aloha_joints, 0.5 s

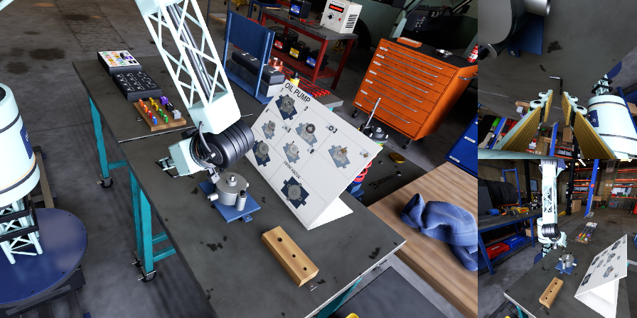R joints 55 53 95 23 76 13, 493 -439 57, -4 73 -68, -99 -10 -5, 27. Torso joints 157. Base. Camera 197 -1081 631, 53 60 -61, 81 -56 16
[0.965, 0.924, 1.654, 0.407, 1.325, 0.224, 0.15, 0.157, 0.000, 0.000, 0.000]

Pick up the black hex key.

[0.920, 0.921, 1.645, 0.318, 1.324, 0.245, 0.15, 0.157, 0.000, 0.000, 0.000]
